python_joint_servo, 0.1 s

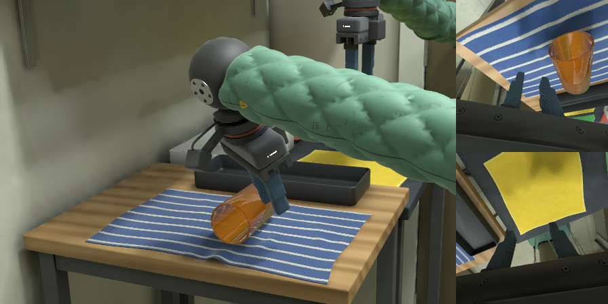R joints 48 19 -71 121 56 -111 87, 519 88 1028, 0 0 -100, 3 -100 0, 54. L joints -29 46 25 120 76 -97 74, 414 535 937, -5 -41 -91, 91 -40 14, 26. Torso joints 870. Camera -96 1258 1260, 61 -75 -28, -78 -62 -4
right.servo_j([0.837, 0.333, -1.231, 2.107, 0.972, -1.939, 1.510])
right.gripper.move(0.054)
left.servo_j([-0.511, 0.795, 0.430, 2.087, 1.321, -1.699, 1.286])
left.gripper.move(0.026)
torso.move(0.870)

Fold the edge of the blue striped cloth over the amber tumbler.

right.servo_j([0.939, 0.270, -1.384, 2.078, 1.022, -1.844, 1.612])
right.gripper.move(0.026)
left.servo_j([-0.565, 0.818, 0.435, 2.116, 1.276, -1.684, 1.147])
